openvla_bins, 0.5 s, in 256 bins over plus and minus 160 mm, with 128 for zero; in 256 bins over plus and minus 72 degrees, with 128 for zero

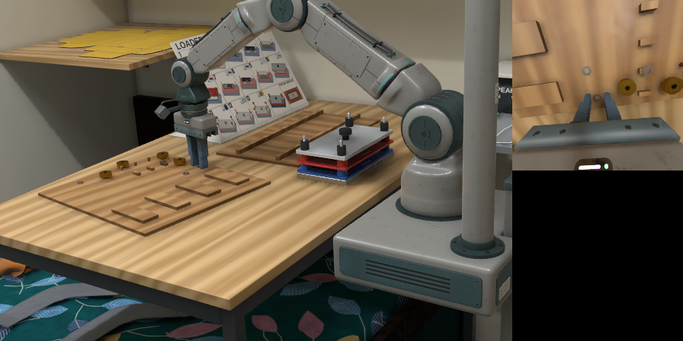R -137 -20 1928, 7 94 33, -67 -20 71, 24. Base. Camera 1461, -7 -94 -33

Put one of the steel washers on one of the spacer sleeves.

128 126 128 129 128 128 28 128 128 128
